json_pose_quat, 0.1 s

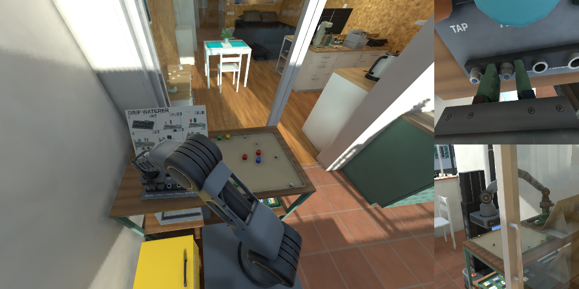R 385 396 50, 0 1 -100, -5 -100 -1, 26. Base. Head -7 47. Camera 19 157 693, 68 -8 -73, -12 -99 0
{"arm": {"position": [0.385, 0.396, 0.050], "rotation": [0.003, -1.000, 0.026, -0.002], "gripper": 0.026}, "base": [0.000, 0.000, 0.000], "head": [-0.123, 0.819]}

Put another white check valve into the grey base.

{"arm": {"position": [0.385, 0.395, 0.060]}}
